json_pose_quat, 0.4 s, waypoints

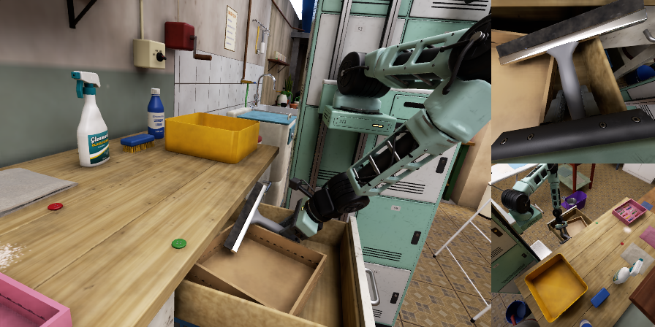R 419 -292 786, -29 -59 -75, -96 15 25, 30. Camera 1065 -313 1183, -94 -14 -32, -18 98 10
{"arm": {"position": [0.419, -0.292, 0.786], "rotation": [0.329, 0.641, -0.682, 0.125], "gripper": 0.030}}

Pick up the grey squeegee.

{"arm": {"position": [0.428, -0.276, 0.819], "rotation": [0.256, 0.662, -0.702, 0.069], "gripper": 0.000}}
